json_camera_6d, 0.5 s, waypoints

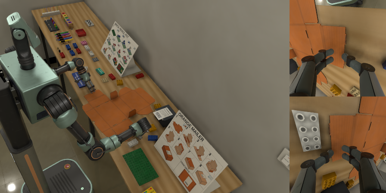R -65 236 1728, -25 31 92, -58 -81 11, 20, tips 0 -19 146, 12 18 147, -12 18 147. L -399 -46 1990, 34 84 41, -54 -19 82, 19, tips 0 19 145, 12 -18 147, -12 -18 147. Base. Camera 2158, 6 -72 -69
{"right": {"position": [-0.065, 0.236, 1.728], "rotation": [-0.777, 0.499, -0.384, -0.576, -0.810, 0.114], "gripper": 0.020, "thumb": [0.000, -0.019, 0.146], "index": [0.012, 0.018, 0.147], "middle": [-0.012, 0.018, 0.147]}, "left": {"position": [-0.399, -0.046, 1.990], "rotation": [-0.772, 0.504, -0.387, -0.535, -0.187, 0.824], "gripper": 0.019, "thumb": [0.000, 0.019, 0.145], "index": [0.012, -0.018, 0.147], "middle": [-0.012, -0.018, 0.147]}, "base": [0.000, 0.000, 0.000]}

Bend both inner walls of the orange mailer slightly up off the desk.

{"right": {"position": [-0.070, 0.237, 1.737], "rotation": [-0.779, 0.497, -0.382, -0.574, -0.810, 0.117], "gripper": 0.020, "thumb": [0.000, -0.018, 0.145], "index": [0.012, 0.018, 0.147], "middle": [-0.012, 0.018, 0.147]}, "left": {"position": [-0.396, -0.036, 1.992], "rotation": [-0.772, 0.505, -0.386, -0.536, -0.189, 0.823], "gripper": 0.020, "thumb": [0.000, 0.019, 0.146], "index": [0.012, -0.018, 0.146], "middle": [-0.012, -0.018, 0.146]}, "base": [0.000, 0.000, 0.000]}
